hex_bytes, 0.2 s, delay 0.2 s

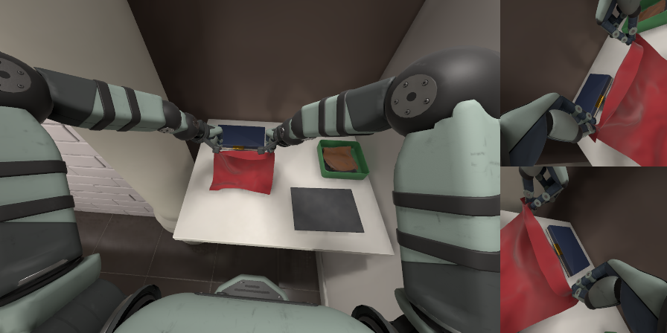R 73 512 438, 0 100 0, -25 0 97, 0, tips 14 35 104, 20 40 105, 5 37 104, -8 36 47. L -115 511 448, 0 100 1, -40 1 -92, 0, tips 12 -33 105, 21 -40 105, 5 -38 104, -8 -36 47. Base. Head 5 54. Camera 671, 0 81 58, 100 0 0

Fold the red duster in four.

82A78376C800800800FFF80080080080080080080080080080080080082A884767800800800FFB800800800800800800800800800800800800800800800800800
